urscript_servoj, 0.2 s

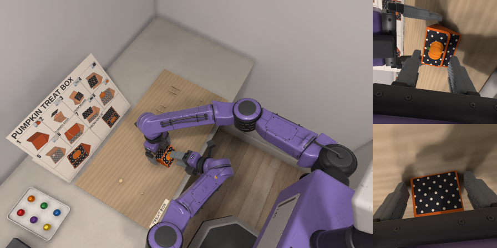R joints 78 14 83 53 -55 -102 -114, 577 -106 30, -20 -1 -98, 8 -100 0, 94. L joints 79 -6 67 88 -119 -108 -120, 498 -108 70, 81 7 -58, -57 -7 -82, 47. Torso joints 817. Base. Camera 326 221 1074, 20 -42 -88, -83 -55 8
servoj([1.3635, 0.2421, 1.4541, 0.9187, -0.9573, -1.7889, -1.9858]) # right
rq_move(1) # right
servoj([1.3783, -0.1095, 1.1773, 1.5403, -2.0803, -1.8765, -2.0890]) # left
rq_move(127) # left
set_torso([0.817])
set_base([0.000, 0.000, 0.0000])

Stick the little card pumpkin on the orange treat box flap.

servoj([1.3919, 0.2472, 1.4578, 0.9288, -0.9272, -1.8218, -1.9672]) # right
servoj([1.4167, -0.0586, 1.2337, 1.7053, -1.9708, -2.0508, -1.9986]) # left
set_base([0.000, 0.000, 0.0004])
